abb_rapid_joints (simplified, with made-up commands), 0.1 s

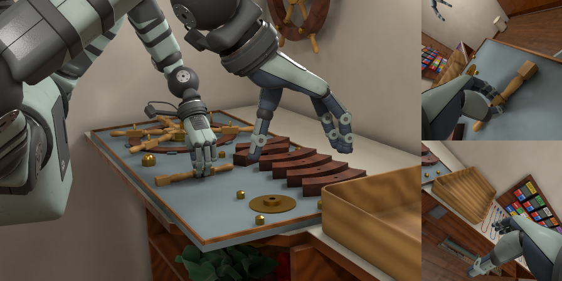R joints 171 65 45 96 83 -19 -68, 441 -411 240, 0 1 -100, 100 7 0, 81, tips 13 -10 103, 18 89 104, 3 90 105, -11 90 102. L joints 143 -8 -34 127 -67 -16 -76, 384 174 28, 0 1 -100, -26 97 1, 15, tips 13 -24 104, 20 -51 105, 6 -51 105, -8 -33 55. Torso joints 628. Base. Camera 267 -1051 438, 11 96 -27, 99 -14 -7
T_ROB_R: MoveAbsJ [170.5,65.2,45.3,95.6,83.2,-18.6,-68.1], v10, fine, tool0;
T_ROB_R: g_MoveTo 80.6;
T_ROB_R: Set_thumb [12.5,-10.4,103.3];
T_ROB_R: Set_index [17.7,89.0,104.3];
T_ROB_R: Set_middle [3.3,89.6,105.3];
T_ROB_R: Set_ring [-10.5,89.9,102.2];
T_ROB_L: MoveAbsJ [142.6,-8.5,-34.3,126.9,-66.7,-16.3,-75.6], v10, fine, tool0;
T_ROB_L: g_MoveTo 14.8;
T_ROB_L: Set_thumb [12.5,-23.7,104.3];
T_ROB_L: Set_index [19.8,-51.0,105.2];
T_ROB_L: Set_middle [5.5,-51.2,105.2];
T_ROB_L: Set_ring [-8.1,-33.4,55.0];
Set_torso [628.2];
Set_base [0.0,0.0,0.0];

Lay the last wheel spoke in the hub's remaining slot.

T_ROB_L: g_MoveTo 0.5;
T_ROB_L: Set_thumb [14.3,-41.3,98.5];
T_ROB_L: Set_index [18.8,-44.0,103.2];
T_ROB_L: Set_middle [4.5,-44.2,102.2];
T_ROB_L: Set_ring [-8.1,-33.4,52.7];
Set_base [0.0,-0.1,0.0];
